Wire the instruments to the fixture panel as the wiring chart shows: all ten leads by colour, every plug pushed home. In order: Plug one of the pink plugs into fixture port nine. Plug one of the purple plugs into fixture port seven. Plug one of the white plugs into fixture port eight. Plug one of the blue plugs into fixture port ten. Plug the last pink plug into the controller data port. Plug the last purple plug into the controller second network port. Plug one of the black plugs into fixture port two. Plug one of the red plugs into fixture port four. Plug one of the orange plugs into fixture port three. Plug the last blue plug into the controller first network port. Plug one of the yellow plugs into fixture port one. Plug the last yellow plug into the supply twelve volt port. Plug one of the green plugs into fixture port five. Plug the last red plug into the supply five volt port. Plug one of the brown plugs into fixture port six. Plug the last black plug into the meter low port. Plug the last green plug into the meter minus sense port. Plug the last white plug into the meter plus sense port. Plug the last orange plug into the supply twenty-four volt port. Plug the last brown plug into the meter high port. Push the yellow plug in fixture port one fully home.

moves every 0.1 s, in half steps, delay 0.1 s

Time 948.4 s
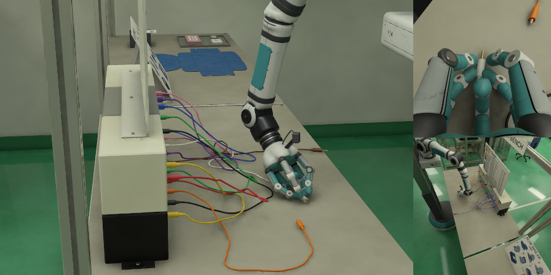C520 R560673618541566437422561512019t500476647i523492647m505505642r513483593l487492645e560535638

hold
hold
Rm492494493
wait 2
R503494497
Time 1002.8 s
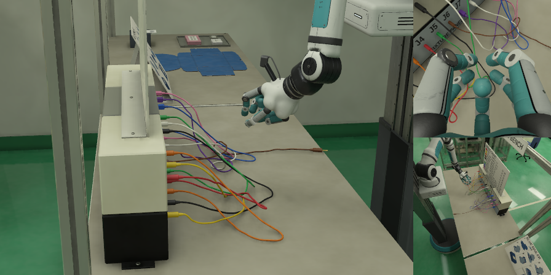C520 R532623627449565556579561500028t500475647i523492646m512517646r513483593l480494646e580485620

R549524565500562497500
R548524566500560497500
R546524568500560500500
R544524568500560500500
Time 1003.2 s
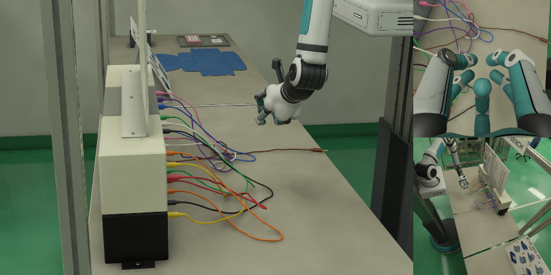C520 R544629643483566573569561461028t500475647i523492646m512517646r513483593l480494646e571491622

R539524566500560500500
R535524565500558500500
R532524565499558499500
R531526567499560499500
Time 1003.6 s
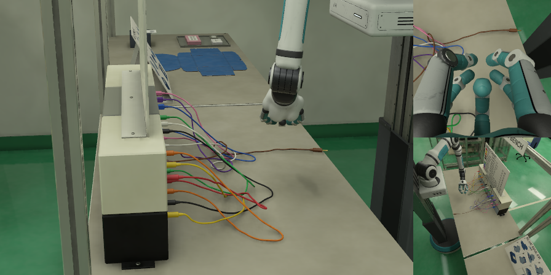C520 R552634655512566575549561438028t500475647i523492646m512517646r513483593l480494646e562494628

R528526567500560500500
R527524568500558500500
R527522568500558500500
R527522568500558500500
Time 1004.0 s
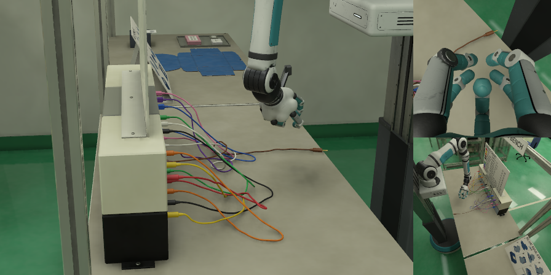C520 R559640669543566562518561423028t500475647i523492646m512517646r513483593l480494646e549498642

R525522567500556500500
R524520566500556500500
R522516567500558500500
R521516566500558500500
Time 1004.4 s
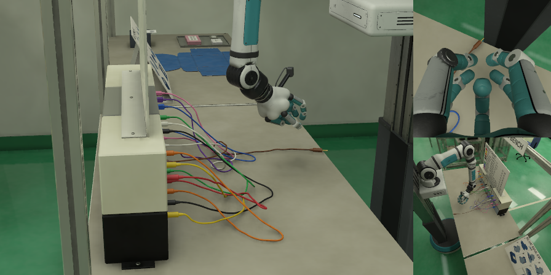C520 R565645684568565534479561424028t500475647i523492646m512517646r513483593l480494646e535503670

R521518566500558500500
R521520563500554500500
R518530555500546500500
R514540543500536500500
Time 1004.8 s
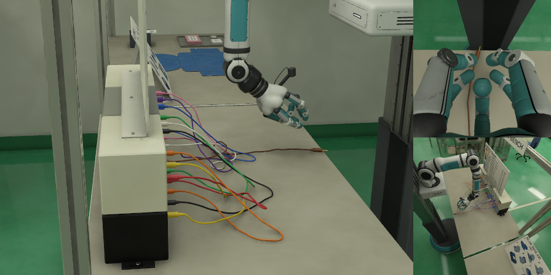C520 R569649696576565506452561437028t500475647i523492646m512517646r513483593l480494646e532507692

R511546526501524501500
R506548514500512503500
R503540506499504501500
R504526501500502500500
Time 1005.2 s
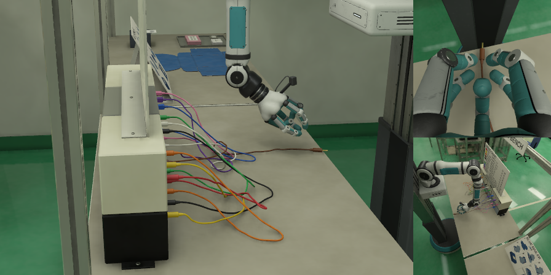C520 R571660702575565491440561448028t500475647i523492646m512517646r513483593l480494646e532518707

R503512500
hold
hold
hold
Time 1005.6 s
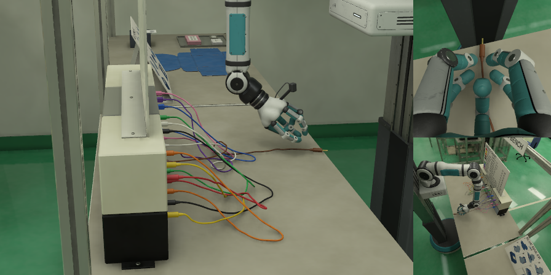C520 R571662702575565490440561448028t500475647i523492646m512517646r513483593l480494646e532520707

R508500500
R517504499
R530508497
R539512496
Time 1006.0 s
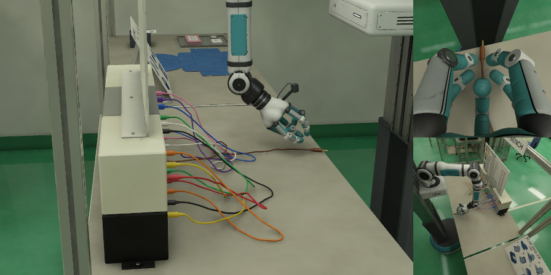C520 R574663702575565490440561448028t500475647i523492646m512517646r513483593l480494646e532521707

R544518494500502500500
R539522496
R530524497
R520526499
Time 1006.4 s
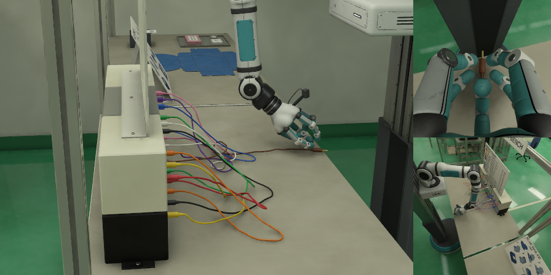C520 R583668701575565490440561449028t500475647i523492646m512517646r513483593l480494646e532526708

R511524500
R506518500
R501510501
R501506501m499500501
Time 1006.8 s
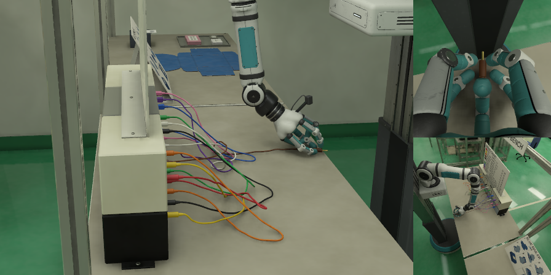C520 R584672701575565490440561449028t500475647i523492646m513515646r513483593l482492646e532529708

Rm498502502l499503501
Rm496504502l497505502
Rm495506503l495507503
R506504500m493509502l494509502
Rm490499500l505509500
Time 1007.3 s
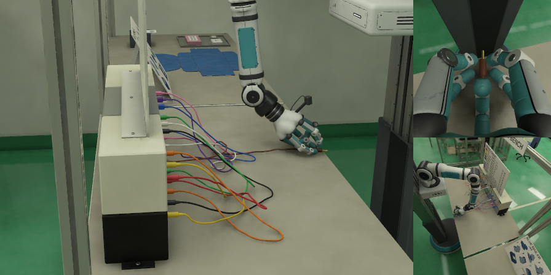C520 R583672701575565490440561449028t500475647i523492646m513514647r513483593l482492647e533530709

Rm488490492l513508492
Rl512508492
Rm494496496l505504496
Rm493499497l503506498
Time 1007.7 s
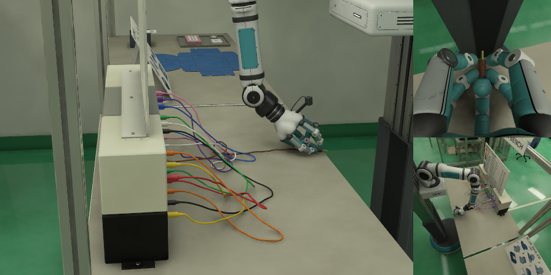C520 R584673701575565490440561449023t500475647i523492646m508509644r513483593l489496644e533530708

Rm492498497l504507497
Rm492497496
Rl503506497
hold
hold
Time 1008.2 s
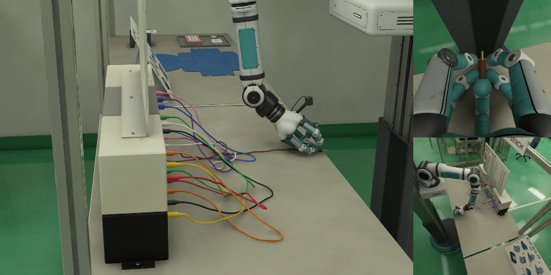C520 R584673701575565490440561449023t500475647i523492646m507509644r513483593l488496644e533530708

R501494501
R501486501
R500476500
R501468501m493495495l507504496
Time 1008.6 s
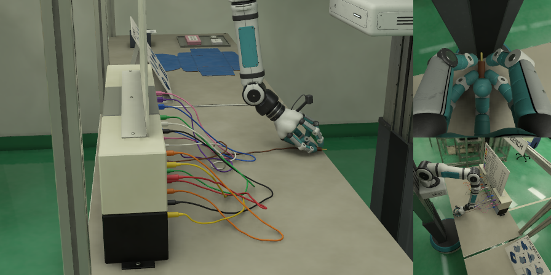C520 R584670701575565490440561449023t500475647i523492646m506511644r513483593l486498645e532527708

R501464501m492493494l509505494
R503462500m491493493l510505493
R501468499m491492493l511506493
R500478500l511506493
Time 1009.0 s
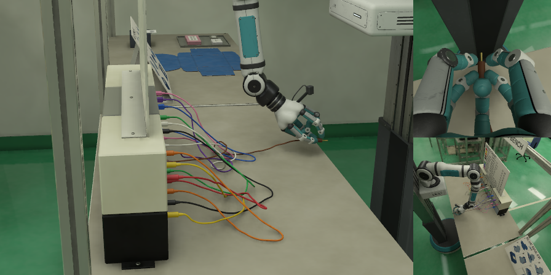C520 R584663701575566490439561449022t500475647i523492646m505510644r513483593l486498644e533520708

Rm490492493
R501496501
hold
hold
hold
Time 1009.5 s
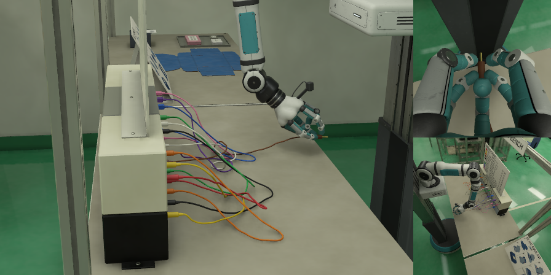C520 R584661701575565490440561449022t500475647i523492646m505510644r513483593l486498644e533519708

hold
R503500500
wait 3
R502494504500498500500
R502484510500494500500
R503470517500490500500
R506458522500486500500
